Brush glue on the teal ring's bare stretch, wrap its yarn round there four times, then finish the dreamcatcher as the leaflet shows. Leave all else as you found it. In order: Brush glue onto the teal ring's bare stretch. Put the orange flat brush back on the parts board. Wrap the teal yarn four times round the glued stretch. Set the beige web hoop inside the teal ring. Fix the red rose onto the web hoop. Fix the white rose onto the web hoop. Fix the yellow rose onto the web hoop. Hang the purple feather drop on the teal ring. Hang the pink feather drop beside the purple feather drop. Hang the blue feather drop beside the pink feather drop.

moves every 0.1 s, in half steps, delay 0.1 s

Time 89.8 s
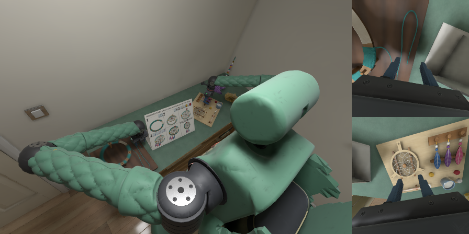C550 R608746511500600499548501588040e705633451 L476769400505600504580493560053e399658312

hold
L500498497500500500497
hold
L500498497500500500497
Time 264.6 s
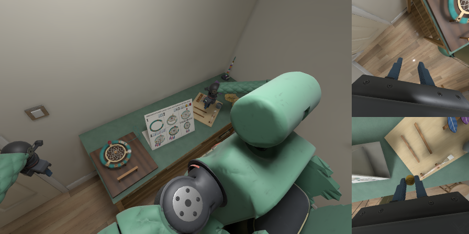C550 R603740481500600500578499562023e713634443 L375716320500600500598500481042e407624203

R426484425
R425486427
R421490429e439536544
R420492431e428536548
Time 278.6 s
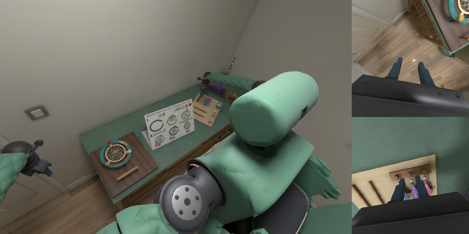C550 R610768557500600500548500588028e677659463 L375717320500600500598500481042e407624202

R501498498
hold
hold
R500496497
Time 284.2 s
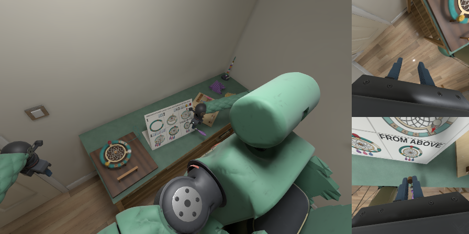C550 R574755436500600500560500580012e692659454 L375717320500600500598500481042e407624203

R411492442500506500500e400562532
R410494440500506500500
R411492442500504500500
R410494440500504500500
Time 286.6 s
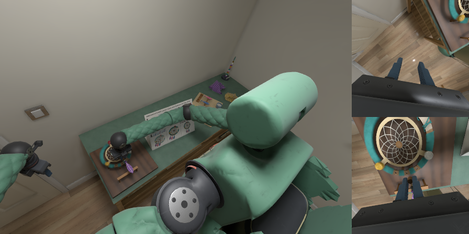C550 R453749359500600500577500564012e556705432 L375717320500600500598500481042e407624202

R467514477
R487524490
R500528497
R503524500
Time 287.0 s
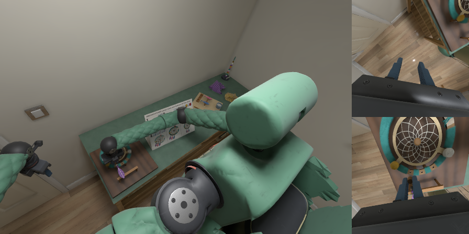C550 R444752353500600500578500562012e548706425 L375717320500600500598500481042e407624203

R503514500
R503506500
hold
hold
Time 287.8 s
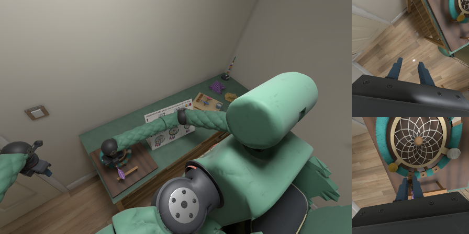C550 R444757353500600500578500562012e549708424 L375717320500600500598500481042e407624202

R503496502
hold
hold
hold
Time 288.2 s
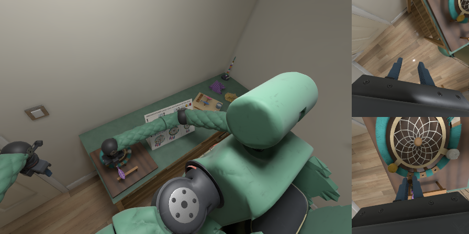C550 R444757354500600500578500562012e549708425 L375717320500600500598500481042e407624203

hold
hold
hold
hold
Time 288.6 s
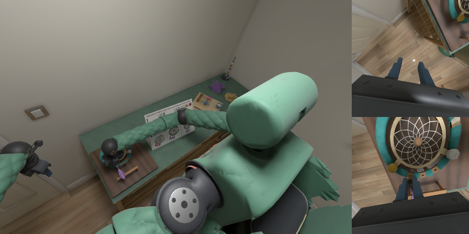C550 R444757354500600500578500562012e549708425 L375717320500600500598500481042e407624203

hold
R504514495
R505528494
R505526496
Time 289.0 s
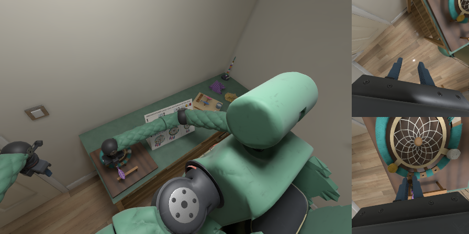C550 R444758353500600500578500562012e549708424 L375717320500600500598500481042e407624203

R503516500
R503514500
R504516498e489498491
Re488496493
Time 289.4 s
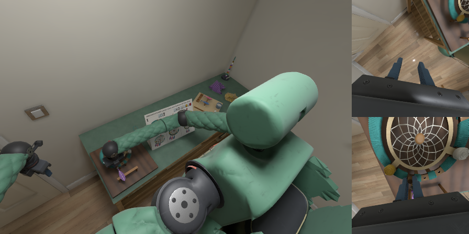C550 R444763353500600500578500562012e550710423 L375717320500600500598500481042e407624203

R504504498
hold
hold
R504500498
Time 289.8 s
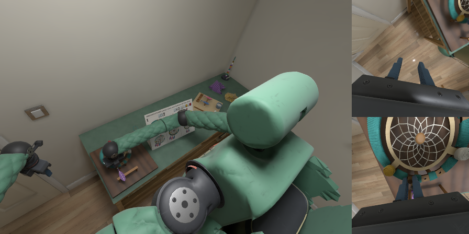C550 R444764353500600500578500562012e550710423 L375717320500600500598500481042e407624203

R504496498
hold
hold
R504494498500500500500
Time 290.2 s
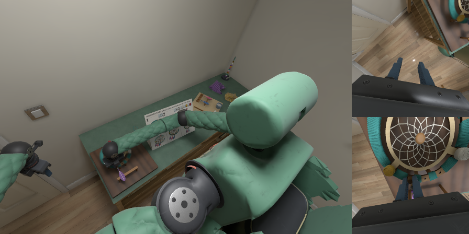C550 R444764353500600500578500562012e550710423 L375717320500600500598500481042e407624203

hold
hold
R504496498500500500516
hold
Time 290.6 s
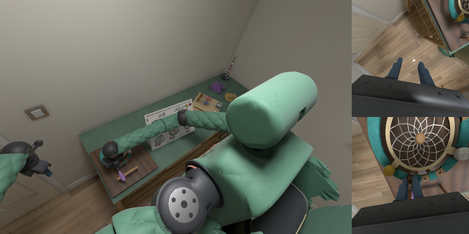C550 R444764353500600500578500562012e550710423 L375717320500600500598500481042e407624202

hold
R503498500
hold
R502498501
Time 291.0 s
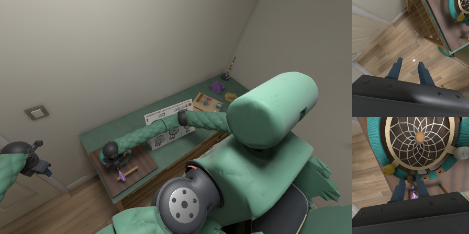C550 R444764353500600500578500562028e550710423 L375717320500600500598500481042e407624202

hold
hold
R504462501
R511428509
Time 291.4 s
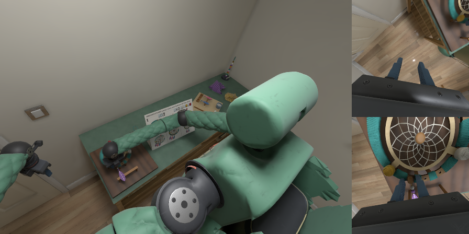C550 R444764353500600500578500562028e550710423 L375717320500600500598500481042e407624203

R530426533500498500500
R550436559e531474554
R562446573500496500500e545472563
R563452576500494500500e552474560
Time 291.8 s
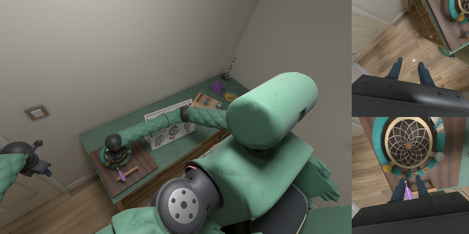C550 R450750360500600500578500563028e555705431 L375717320500600500598500481042e407624203

R564456574e556474556
R565454576500496497500
R563454576
R563456576500496500500
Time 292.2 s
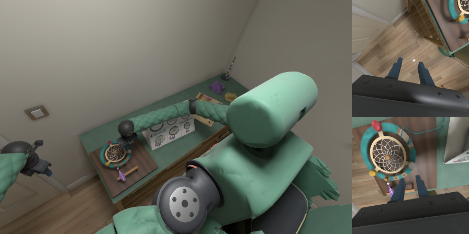C550 R464740377500600500575500566028e569699445 L375717320500600500598500481042e407624202

R566454578500496500500
R566452578500496500500e566462548
R564454577501496498500
R566454578501496498500
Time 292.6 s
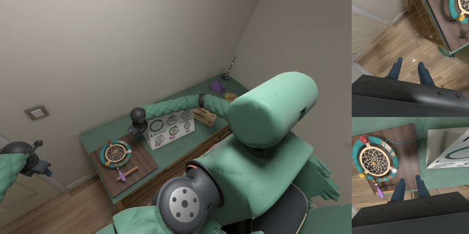C550 R477730394499600500573501568028e586693457 L375717320500600500598500481042e407624202

R565456576500496500500
R564454574500496500500
R564454574500496497500
R564456574500496500500e572456528
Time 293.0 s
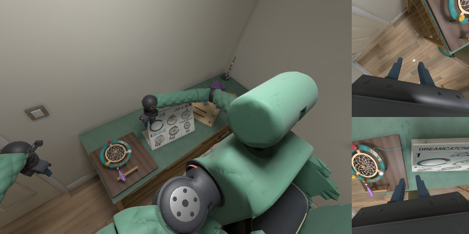C550 R491720411499600500571500570028e604685465 L375717320500600500598500481042e407624202

R566456578500496500500e578452527
R563454576500496500500
R566454578501496498500
R567458577501496498500
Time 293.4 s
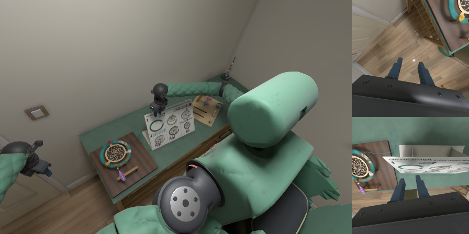C550 R504711428499600500569500572028e622675471 L375717320500600500598500481042e407624202

R567462580500496500500
R567468580500496500500
R569478581500496500500
R569484584500494500500e574464496
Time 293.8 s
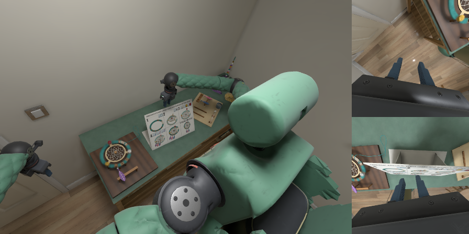C550 R518703445500600500567500575028e641666472 L375717320500600500598500481042e407624202

R571492585e572468492
R571498582501496498500e564476489
R572508583500496500500e564476486
R569514581500496500500
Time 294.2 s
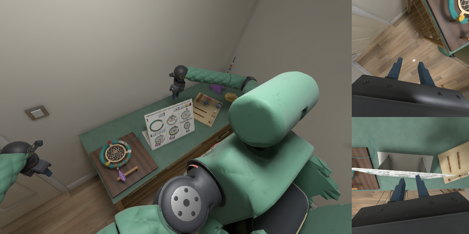C550 R533702464500600500564500577028e659659470 L375717320500600500598500481042e407624202

R569522584500496500500
R566528578500496500500
R567534580502496501500
R564540577503496500500
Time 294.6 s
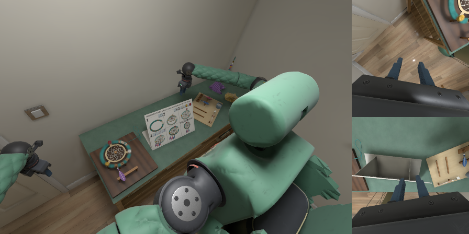C550 R547707481500600499561500579028e673655466 L375717320500600500598500481042e407624202

R564544577501496498500
R562544573500496500500
R564544574500496500500e520496490
R565544576502496501500e516494492
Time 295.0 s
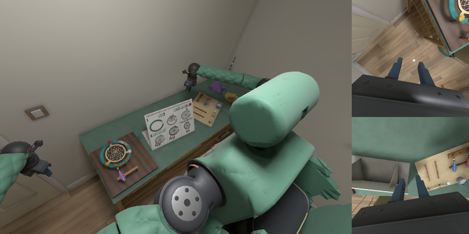C550 R561716498500600500559500581028e682653462 L375717320500600500598500481042e407624202

R565544576502496501500
R564542574502496501500
R562542573500496500500
R562542573501496498500
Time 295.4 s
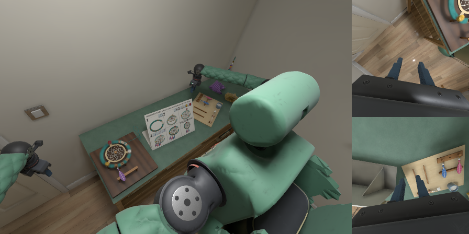C550 R574726515500600500556500583028e687652459 L375717320500600500598500481042e407624202

R563544576503496500500
R564544577502496501500
R562542573502496501500e485510506
R564544574501496498500
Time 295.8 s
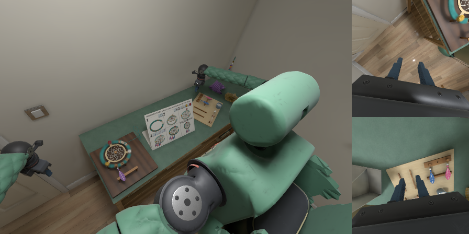C550 R588736532500600500553501585028e688654458 L375717320500600500598500481042e407624202

R563542576501496498500
R563542576
R561542572502496501500
R562544573
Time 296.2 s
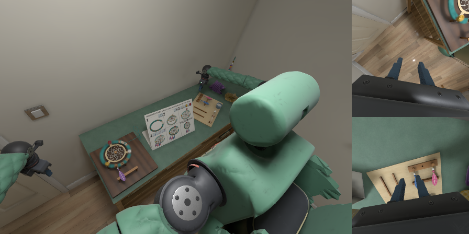C550 R601746549500600499551500586028e685657460 L375717320500600500598500481042e407624202

R558546570503496500500
R551550562503496500500
R534554538e447532517
R515556517e452532513
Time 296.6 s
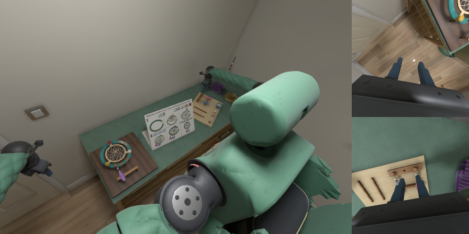C550 R614758564499600500548501588028e677662461 L375716320500600500598500481042e407624202

R502540504501500498500e461526508
R500524497
R500508497
hold
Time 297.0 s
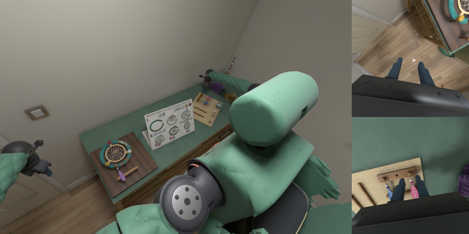C550 R616768567500600500548500588028e673666463 L375717320500600500598500481042e407624202

hold
hold
hold
hold
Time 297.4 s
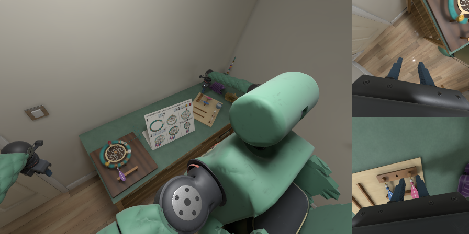C550 R616768567500600500548500588028e672667463 L375716320500600500598500481042e407624202

R498498496
hold
hold
hold
